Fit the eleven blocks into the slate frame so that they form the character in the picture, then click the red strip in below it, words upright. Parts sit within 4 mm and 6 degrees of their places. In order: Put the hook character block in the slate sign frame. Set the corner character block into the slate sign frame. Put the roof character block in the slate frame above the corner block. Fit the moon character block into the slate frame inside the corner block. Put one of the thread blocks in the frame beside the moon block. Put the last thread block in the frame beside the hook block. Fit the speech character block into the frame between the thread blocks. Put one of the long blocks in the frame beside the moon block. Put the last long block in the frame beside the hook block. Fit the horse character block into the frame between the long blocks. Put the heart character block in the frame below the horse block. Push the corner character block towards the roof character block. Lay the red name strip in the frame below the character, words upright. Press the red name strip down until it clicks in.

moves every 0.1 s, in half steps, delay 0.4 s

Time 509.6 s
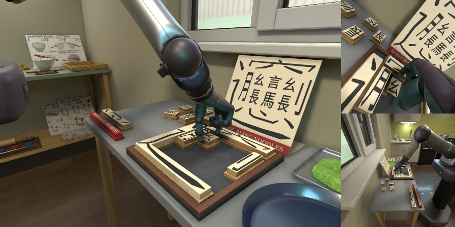C520 R524556379501600500577500563033t515514624i515580626m506543573r490540564l478539558e455442399

R506494620490410478500
R506496620494410477500
R506498620497410475500
R507500618500410476500
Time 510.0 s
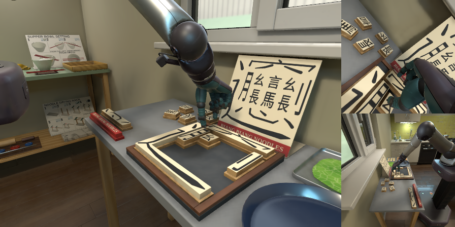C520 R525549393508600495552500585034t515513624i515581626m506544574r490540566l479539559e450441402

R507506618503408477500e521550512
R508512615505410478500e528558509
R510526608508416479500e536568506
R508536595511426482500e539570500
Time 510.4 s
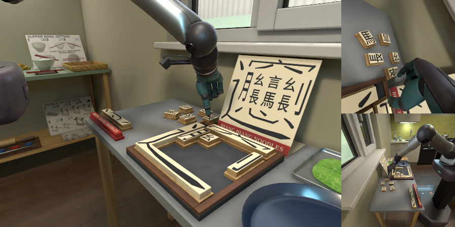C520 R527549412523597499505500600034t515513624i515581626m506544574r490540566l479539559e450446405

R506538570509444487500
R503532545507462492500
R501520522505480496500
R500510509
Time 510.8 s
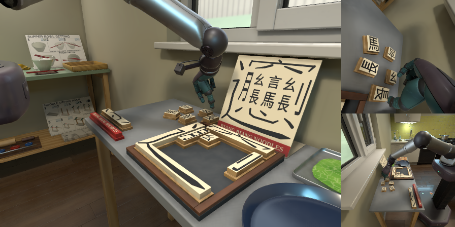C520 R529551432532594514457501590034t515513624i515581626m506544574r490540566l479539559e455456406

hold
hold
hold
hold
